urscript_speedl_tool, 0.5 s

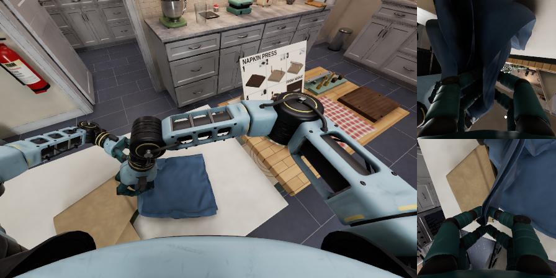R -220 422 125, -45 87 -19, 81 49 33, 0, tips 18 -10 129, 19 6 127, -19 5 128, -19 -5 128. L -267 488 262, 90 28 -33, 28 22 94, 0, tips 18 8 128, 19 -8 129, -19 -10 130, -19 6 128. Base. Head 0 54. Camera 622, 0 81 58, 100 0 0

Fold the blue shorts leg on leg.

speedl(in_tool([-0.002, 0.011, -0.005, 0.00, 0.00, 0.00]), a=5) # right
rq_move(255) # right
set_thumb([0.000, 0.000, 0.000]) # right
set_index([0.000, 0.000, 0.000]) # right
set_middle([0.000, 0.000, 0.000]) # right
set_ring([0.000, 0.000, 0.000]) # right
speedl(in_tool([-0.002, 0.004, 0.005, -0.02, 0.04, -0.03]), a=5) # left
rq_move(255) # left
set_thumb([0.000, 0.000, 0.000]) # left
set_index([0.000, 0.000, 0.000]) # left
set_middle([0.000, 0.000, 0.000]) # left
set_ring([0.000, 0.000, 0.000]) # left
set_base([0.000, 0.000, 0.000])
set_head([0.00, 0.00])
